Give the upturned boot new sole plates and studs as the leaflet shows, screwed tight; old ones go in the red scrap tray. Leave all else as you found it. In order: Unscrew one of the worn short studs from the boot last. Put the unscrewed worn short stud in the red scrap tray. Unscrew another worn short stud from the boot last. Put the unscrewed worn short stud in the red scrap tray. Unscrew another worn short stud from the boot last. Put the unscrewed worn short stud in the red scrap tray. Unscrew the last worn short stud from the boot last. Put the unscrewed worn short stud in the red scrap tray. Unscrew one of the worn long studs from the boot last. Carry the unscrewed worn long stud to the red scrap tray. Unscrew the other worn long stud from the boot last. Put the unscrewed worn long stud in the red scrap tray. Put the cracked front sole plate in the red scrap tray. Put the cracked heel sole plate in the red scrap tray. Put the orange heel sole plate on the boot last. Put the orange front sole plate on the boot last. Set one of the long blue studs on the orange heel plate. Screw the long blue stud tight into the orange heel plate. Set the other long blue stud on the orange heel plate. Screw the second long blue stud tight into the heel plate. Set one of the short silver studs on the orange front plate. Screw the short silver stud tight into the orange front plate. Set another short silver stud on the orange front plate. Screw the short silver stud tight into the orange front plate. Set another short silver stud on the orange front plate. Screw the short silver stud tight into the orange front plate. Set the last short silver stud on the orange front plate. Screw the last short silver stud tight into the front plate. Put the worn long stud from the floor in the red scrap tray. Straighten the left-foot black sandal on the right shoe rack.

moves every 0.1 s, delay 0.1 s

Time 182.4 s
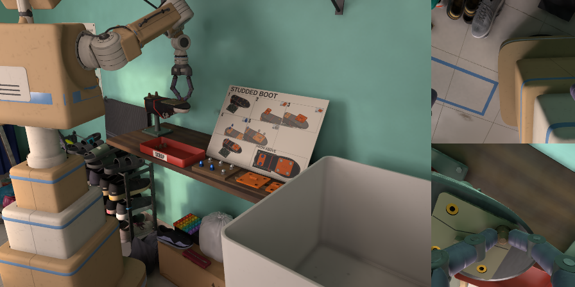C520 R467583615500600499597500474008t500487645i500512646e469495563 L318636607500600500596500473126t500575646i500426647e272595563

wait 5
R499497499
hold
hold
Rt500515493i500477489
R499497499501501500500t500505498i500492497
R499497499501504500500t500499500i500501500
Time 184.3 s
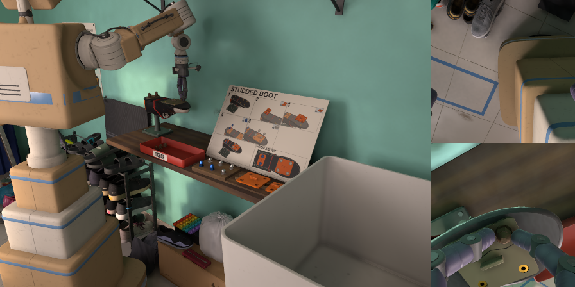C520 R467583615500600500525500403015t500484645i500516646e471499563 L318636607500600500596500473126t500575646i500426647e272596563

R499499499500559500500e497498502
R499498499500559500500
R499499499500559500500i500501500e498501502
R499499499500558500500
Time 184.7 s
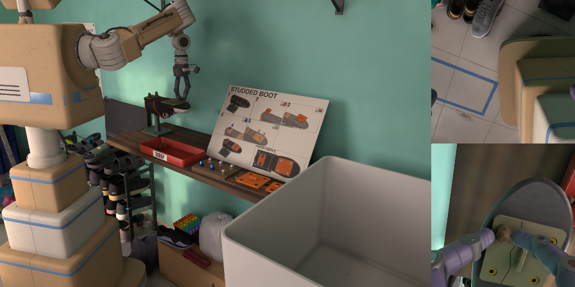C520 R467582615500600500443500418017t500483645i500516646e471499563 L318636607500600500596500473126t500575646i500426647e272596563

R499498499500558500500t500499501e498500502
R499499498500559500500
R499498499500558500500t500499501i500501501e498500502
R499499499500559500500t500499500e497498502
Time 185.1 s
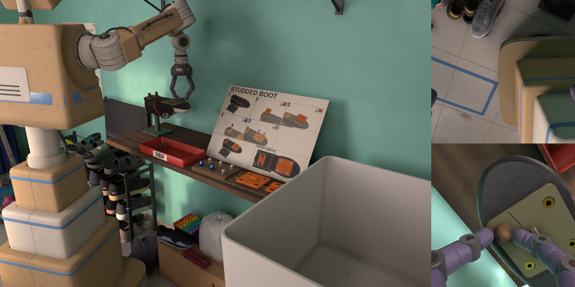C520 R467582615500600500401500489018t500482646i500517646e471499563 L318636607500600500596500473126t500575646i500426647e272596563

R499498499500558500500e498500502
R499499498500559500500e499502502
R499499499500559500500e498501502
R499498499500559500500e498499501
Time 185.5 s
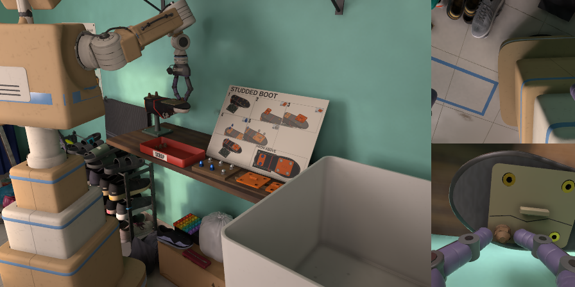C520 R467583615500600500420500560020t500481646i500518647e471499563 L318636607500600500596500473126t500575646i500426647e272596563

R499498499500558500500
R499499499500558500500e499501501
R500499499500558500500
R499498499501558500500e499501502
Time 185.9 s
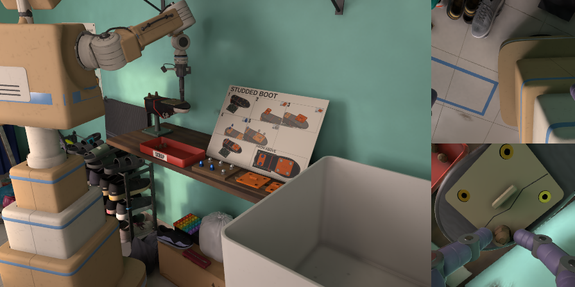C520 R467583615500600500505500600020t500481646i500518647e470499563 L318636607500600500596500473126t500575646i500426647e272596563

R499499498500554500500
R499499498500535500500e499500501
R499499499500513500500
R499498499
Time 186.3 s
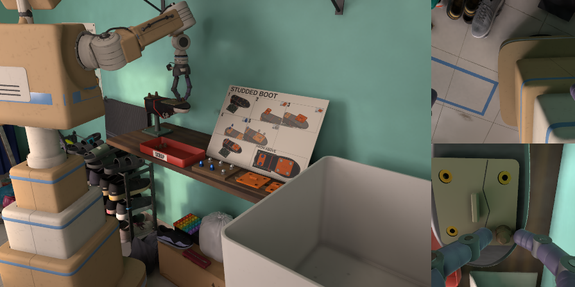C520 R467583615500600500569500572020t500481646i500518647e471500563 L318636607500600500596500473126t500575646i500426647e272595563

hold
Rt500505500i500494499
hold
Rt500505500i500494500
